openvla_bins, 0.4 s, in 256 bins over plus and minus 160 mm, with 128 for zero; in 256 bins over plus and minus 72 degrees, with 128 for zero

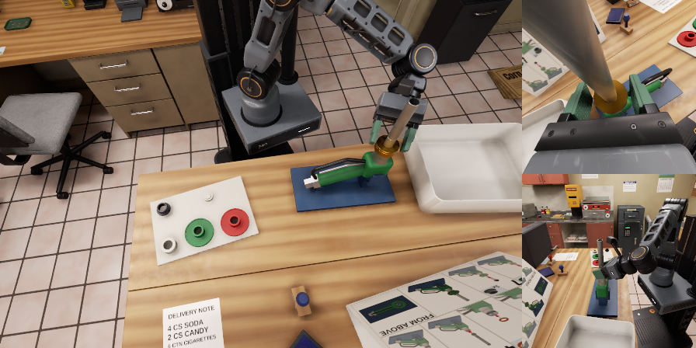R 295 -73 632, -28 96 4, -94 -28 21, 60. Base. Camera 741, -5 -48 -87

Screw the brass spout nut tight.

129 128 128 123 91 60 163 128 128 128
